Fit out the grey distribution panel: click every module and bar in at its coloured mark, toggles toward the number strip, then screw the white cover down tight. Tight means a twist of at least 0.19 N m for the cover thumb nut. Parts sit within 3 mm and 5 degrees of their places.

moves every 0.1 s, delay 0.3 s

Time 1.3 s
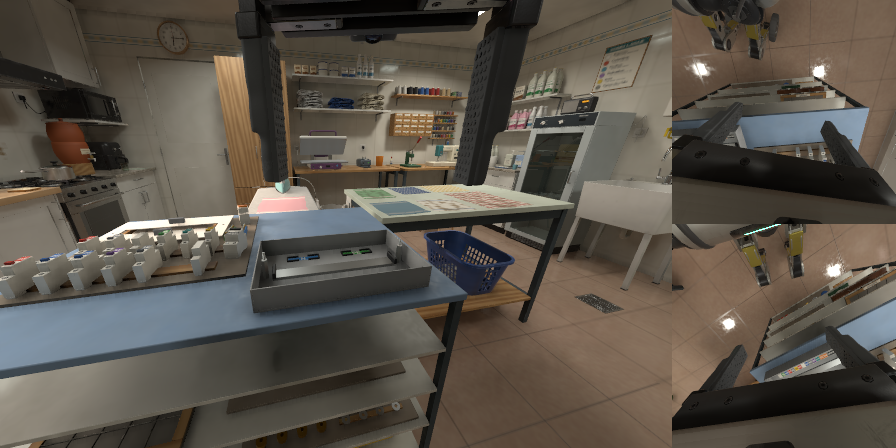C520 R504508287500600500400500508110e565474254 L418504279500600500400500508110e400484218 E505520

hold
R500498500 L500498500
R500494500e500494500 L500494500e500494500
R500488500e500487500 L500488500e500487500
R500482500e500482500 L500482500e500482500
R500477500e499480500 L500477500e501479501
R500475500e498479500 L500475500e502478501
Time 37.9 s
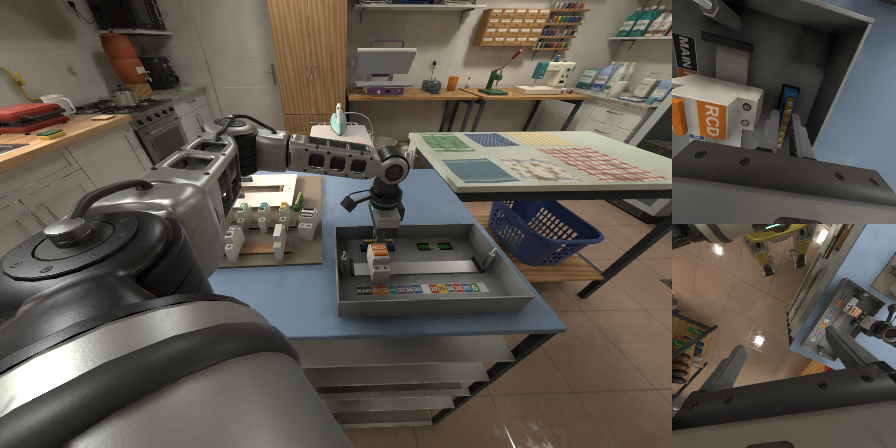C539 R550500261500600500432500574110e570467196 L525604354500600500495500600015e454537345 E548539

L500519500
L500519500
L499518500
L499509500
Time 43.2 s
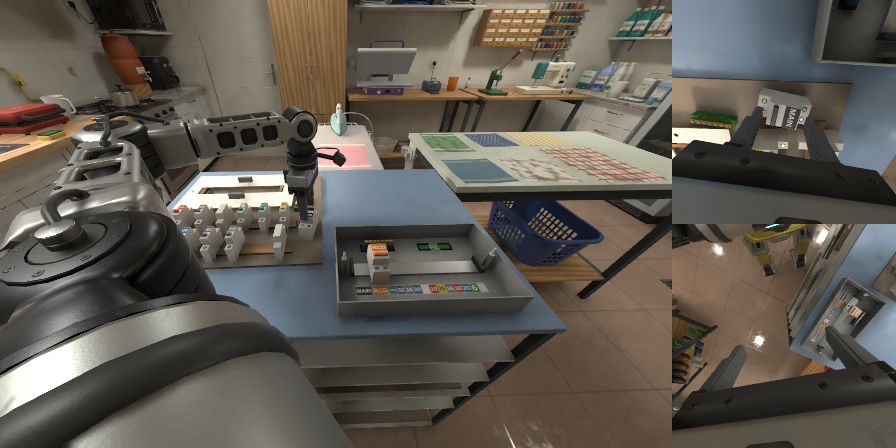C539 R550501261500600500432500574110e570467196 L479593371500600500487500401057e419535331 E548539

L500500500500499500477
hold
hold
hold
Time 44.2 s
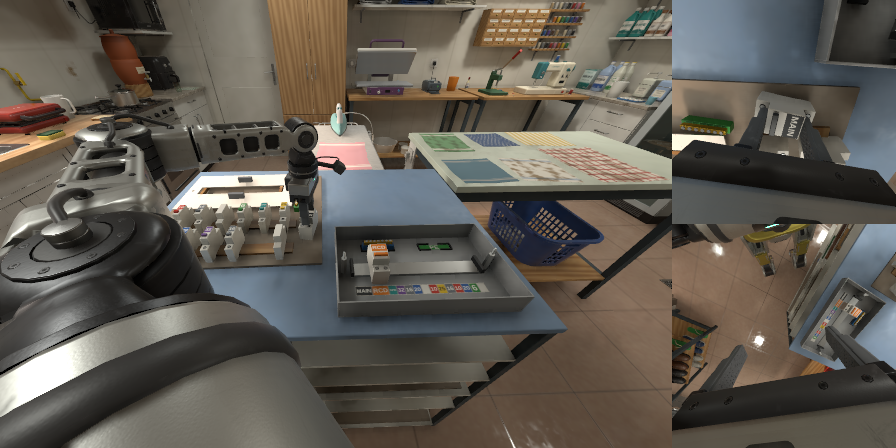C539 R550501261500600500432500574110e570467195 L479591371500600500488500401044e419535331 E548539

L505466495500515500500
L510480489500529500500
L513489486500535500500
L514492485500535500500
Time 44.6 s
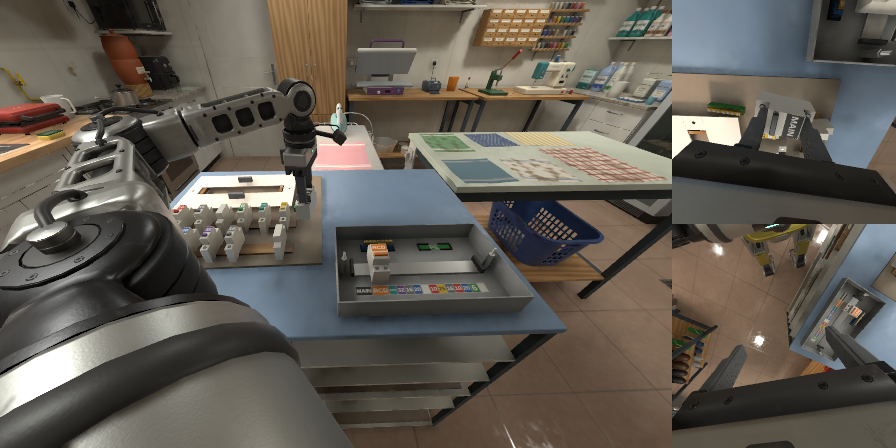C539 R550501261500600500432500574110e570467196 L479573371500600500483500401044e420533332 E548539

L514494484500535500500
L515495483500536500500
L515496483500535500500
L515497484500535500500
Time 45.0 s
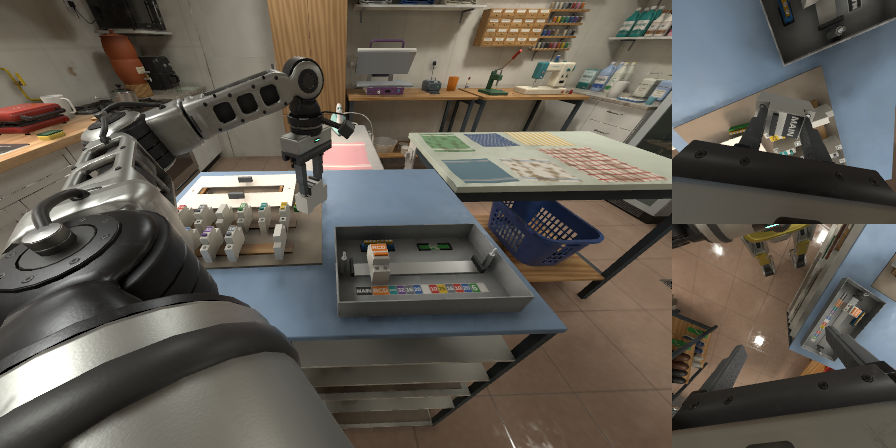C539 R550501261500600500432500574110e570467196 L485568365500600500436500423044e423533334 E548539

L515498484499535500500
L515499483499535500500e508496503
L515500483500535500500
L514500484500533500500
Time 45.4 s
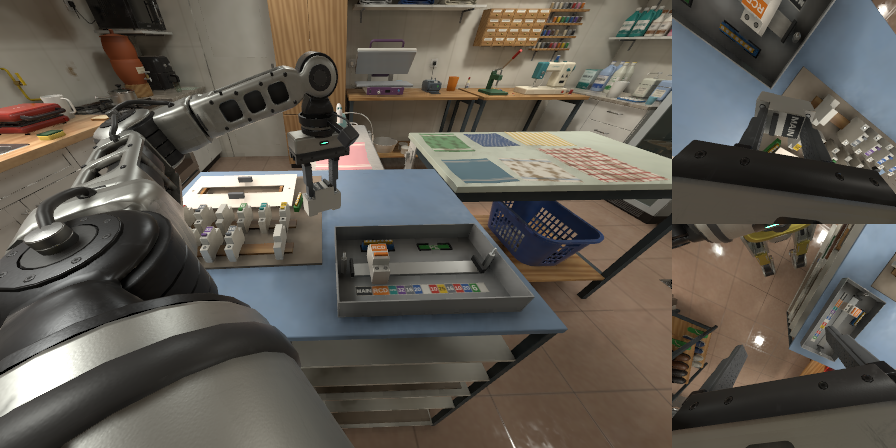C539 R550501261500600500432500574110e570467196 L492567357500600500405500468044e426532336 E548539

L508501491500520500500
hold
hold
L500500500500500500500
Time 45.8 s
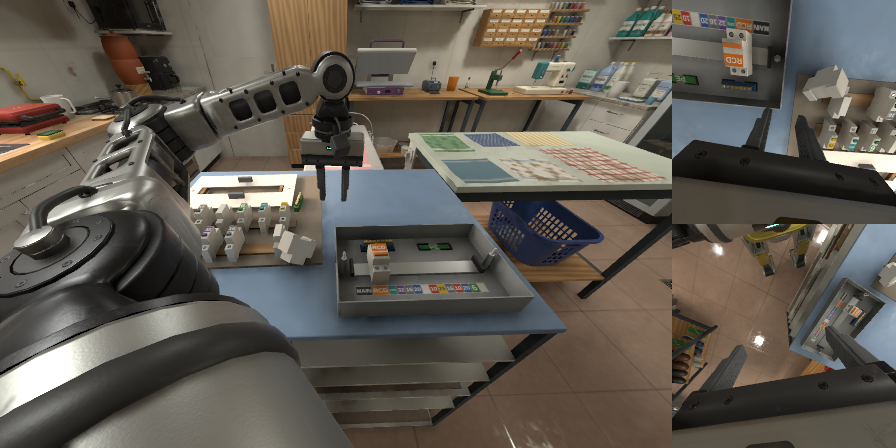C539 R550501261500600500432500574110e570467196 L498567350500600500402500517034e429531338 E548539

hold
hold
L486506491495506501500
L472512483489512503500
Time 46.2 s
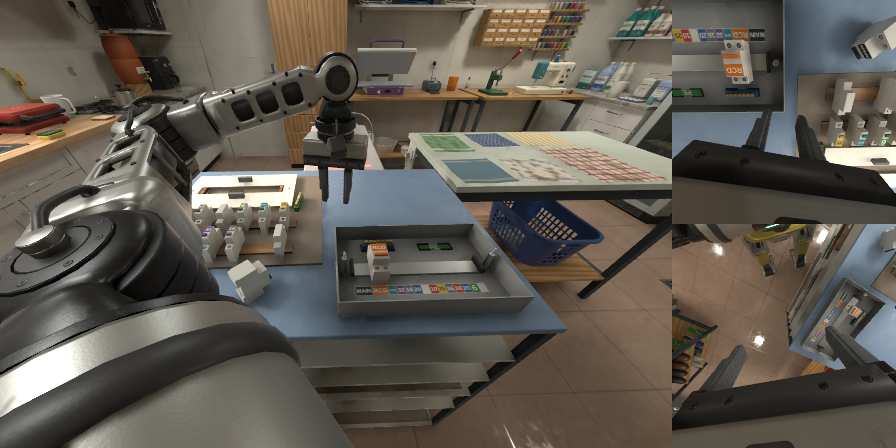C539 R550501261500600500432500574110e570467196 L498567350500600500402500519034e429531338 E548539

L466512479488514504500
L465509479488514505515
L465507479488514505500
L464507479488513506500
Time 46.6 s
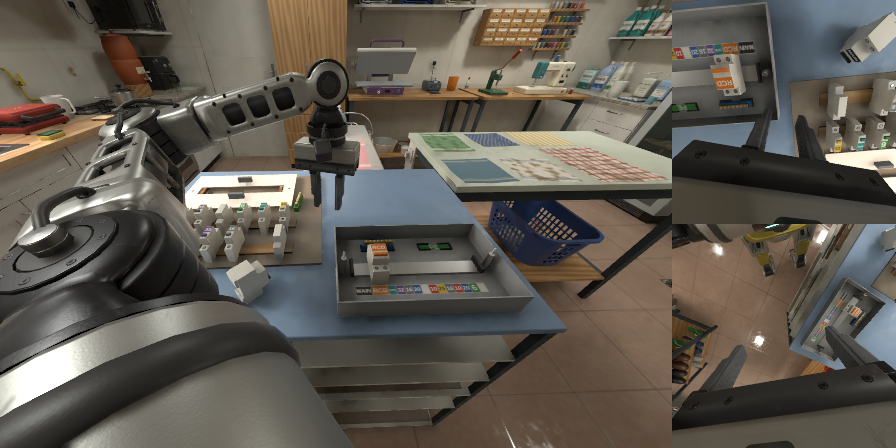C539 R550500261500600500432500574110e570467196 L490570345497599490405500531034e422533334 E548539

L464508479489513507500
L465510480489514507500
L467515482489514508500
L471520485490513508500
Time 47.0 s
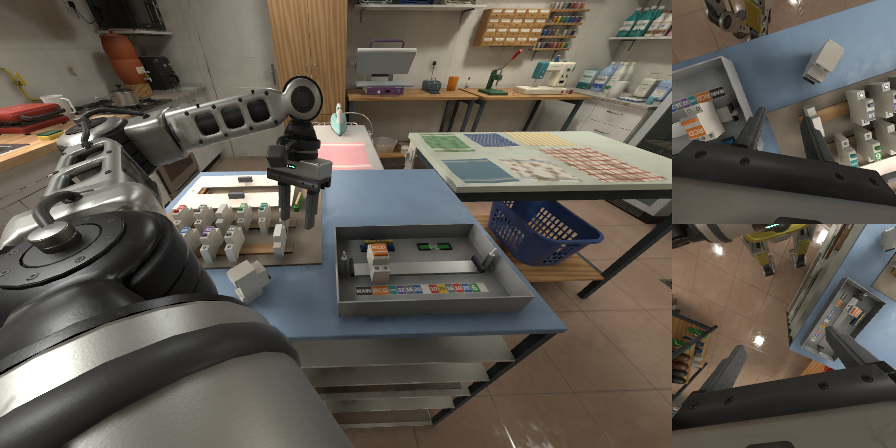C539 R550501261500600500432500574110e570467196 L474574336485596475413500550049e414534327 E548539

L481526491493510506500
L491529496496506504500
L498523499
L500514500
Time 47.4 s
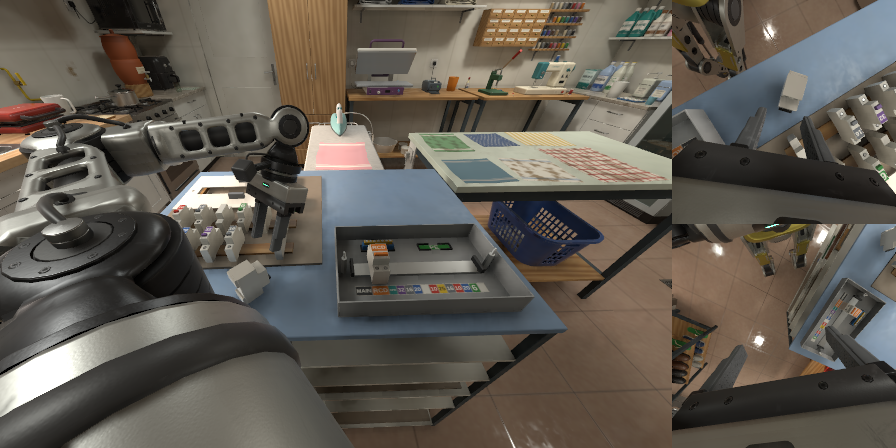C539 R550501261500600500432500574110e570467196 L461581328469588465426501567049e410534323 E548539

hold
L500501500
hold
hold
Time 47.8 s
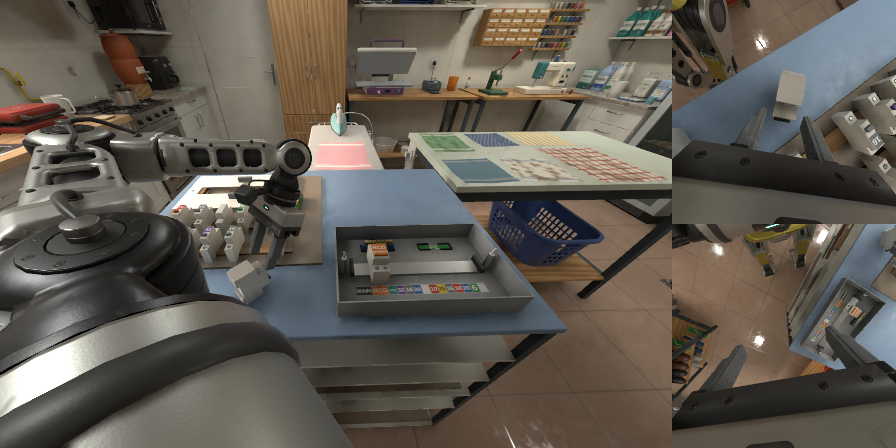C539 R550501261500600500432500574110e570467196 L459590328465587464428500569049e411534324 E548539

hold
L498504499
L496510498
L493518494500499500500
L491522491
L492517492
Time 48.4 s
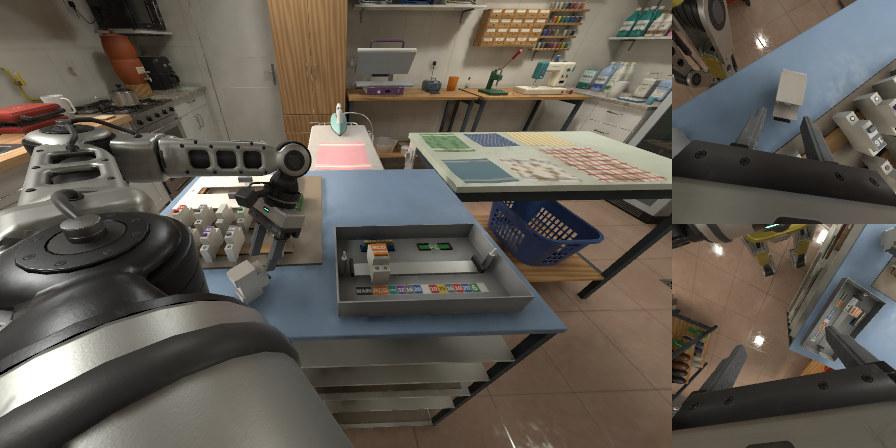C539 R550501261500600500432500574110e570467196 L459592327466587464428500569049e410534323 E548539

L496510496
L499504499
hold
L500500500500500500475
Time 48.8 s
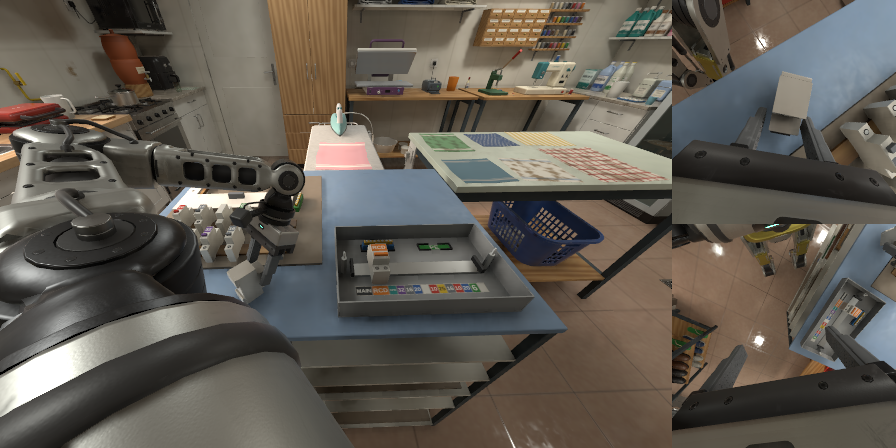C539 R550500261500600500432500574110e570467196 L456599324466587464427500569049e408533322 E548539

hold
hold
hold
hold
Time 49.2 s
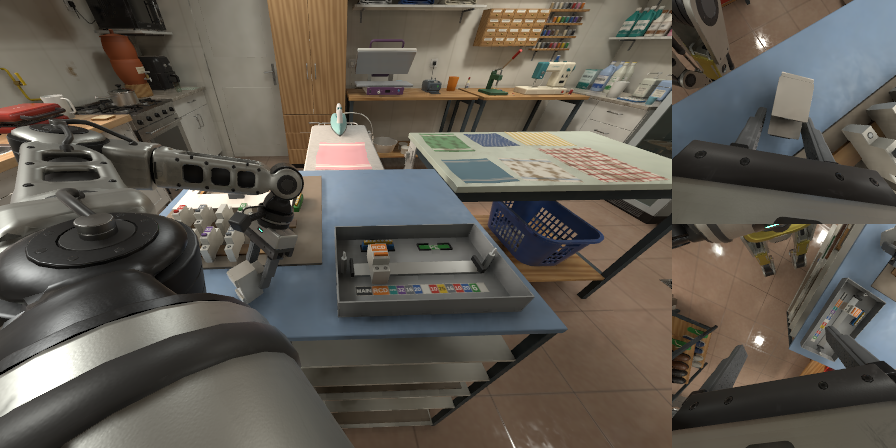C539 R550501261500600500432500574110e570467196 L455600324466587464427500569035e408533322 E548539

hold
L500482500e496502497
L500465500e494503494
L500458499
L500459499
Re500499500 L500466500e500490500
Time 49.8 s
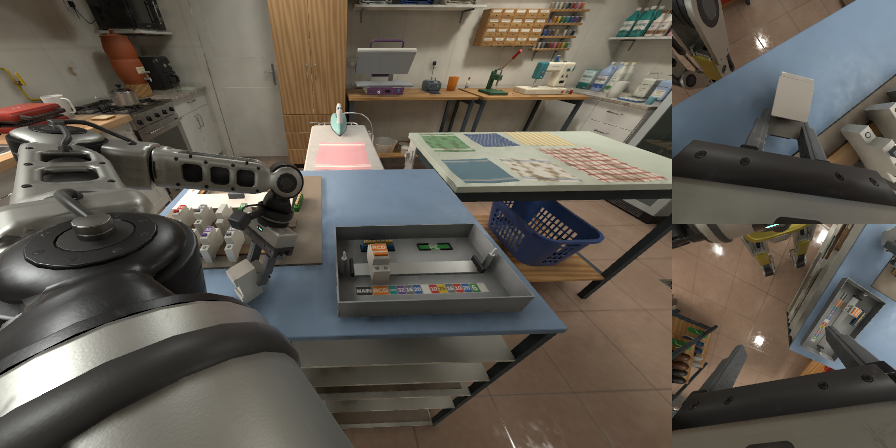C539 R550500261500600500432500574110e570467195 L456594324466587464427500569035e407534320 E548539

L500474500e501481499
L500477500e502476499
L504479509505497496500e498477494
L514481526515490487500e494474486
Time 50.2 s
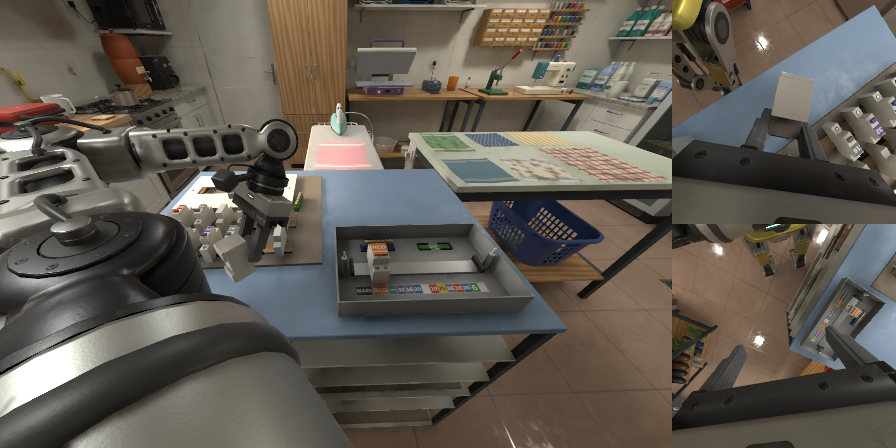C539 R550501261500600500432500574110e570467195 L455578324466587464427500569035e406530319 E548539

L521484541523485481500e491475481
L523489548527483481500e491485483
L523494552529482482500
L522496553530483484500
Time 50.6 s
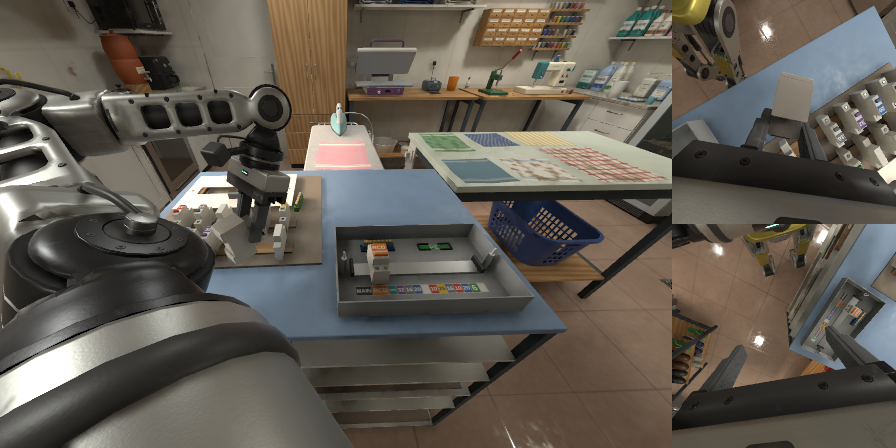C539 R550501261500600500432500574110e570467195 L459570331480595475421500561035e404519314 E548539

L521497553531483486500
L520498553533483488500
L519499553533483490500
L518501552533483493500
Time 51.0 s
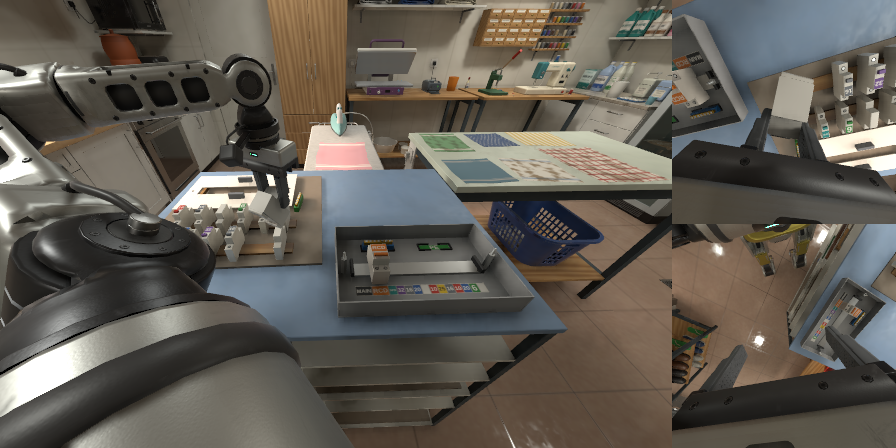C539 R550501261500600500432500574110e570467195 L469567354506598517407499538035e402517310 E548539

L517505549533483495500
L515510543532484496500
L512518534529486497500
L507533519519492499500
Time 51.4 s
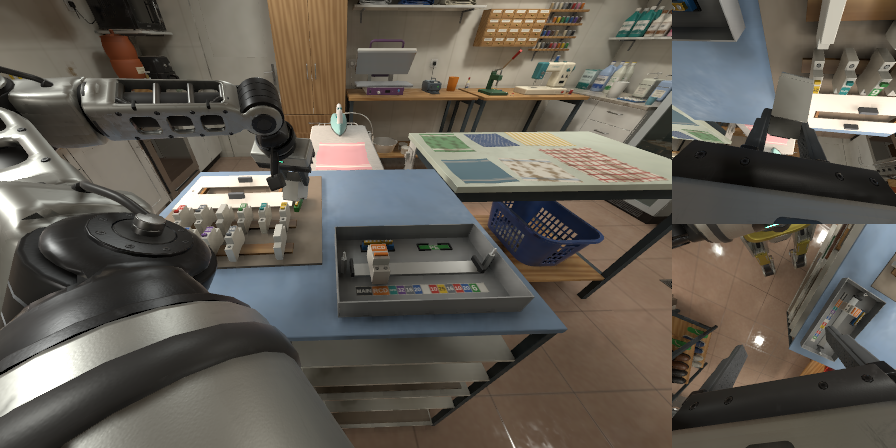C539 R550501261500600500432500574110e570467195 L477569380504573568400498508035e407522318 E548539

L503544506509497500500
L500544500
L500538499
L501524499
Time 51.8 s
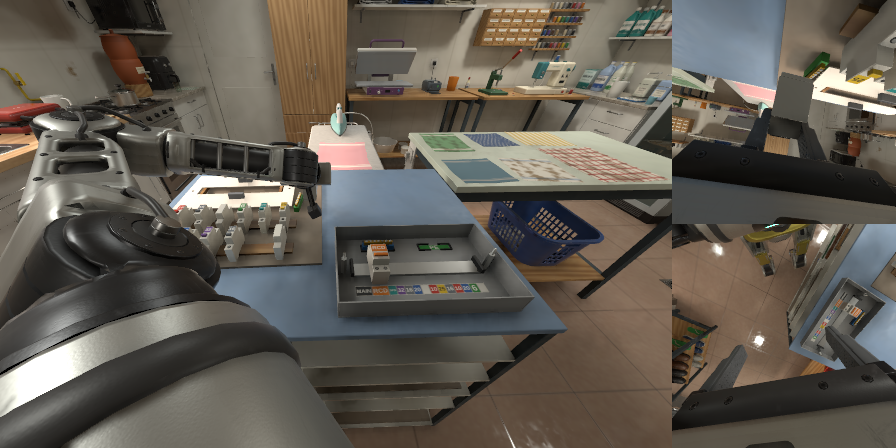C539 R550501261500600500432500574110e570467195 L480582390495550586400500494035e415534328 E548539

L501512499
L500504499
hold
hold
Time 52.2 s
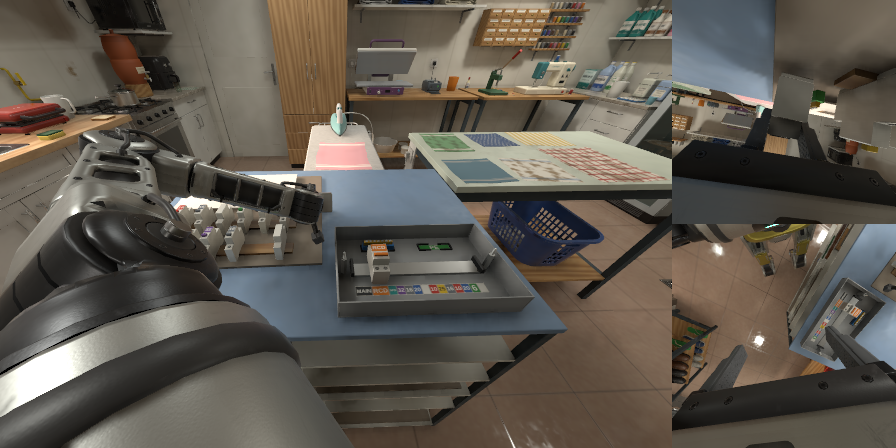C539 R550501261500600500432500574110e570467195 L480594389495550587400500494035e417539330 E548539

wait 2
L500503500
L500506500
hold
L500501500500500500513
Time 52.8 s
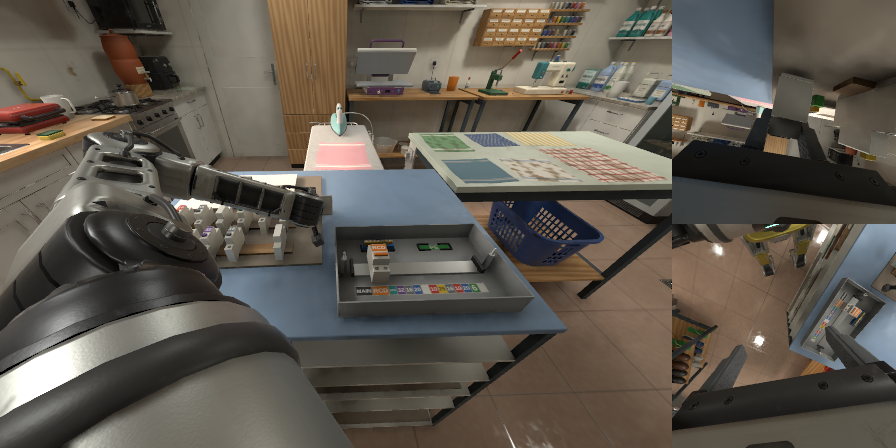C539 R550501261500600500432500574110e570467195 L480594389495550587400500494035e418539330 E548539

hold
L500501500
hold
L500500499
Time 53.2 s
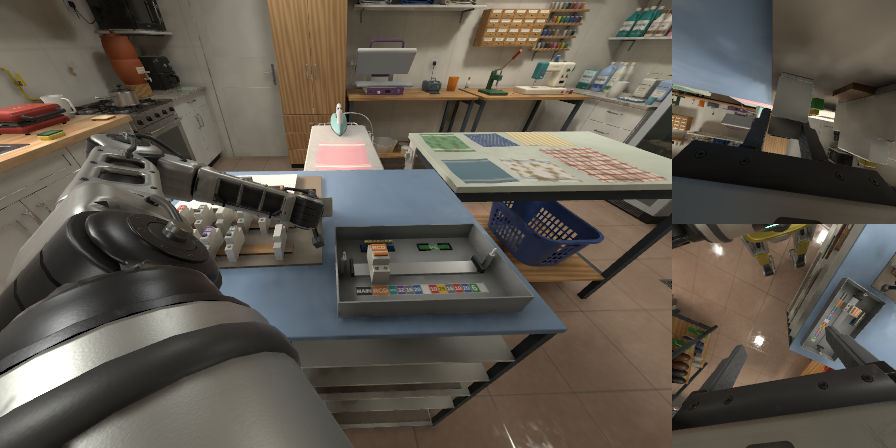C539 R550501261500600500432500574110e570467196 L480596389495550587400500494048e418539330 E548539

L500497495
L500493489
L501487480
L502484474
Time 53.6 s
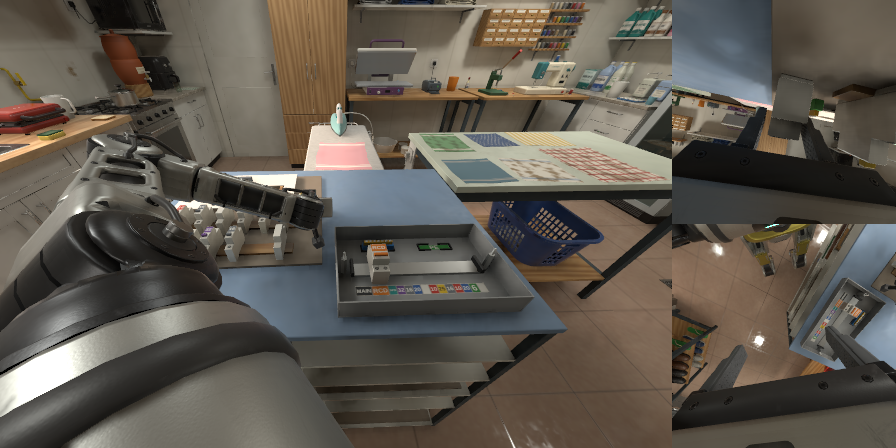C539 R550501261500600500432500574110e570467195 L480595388495550587400500494048e418539330 E548539

L501489482
hold
hold
hold
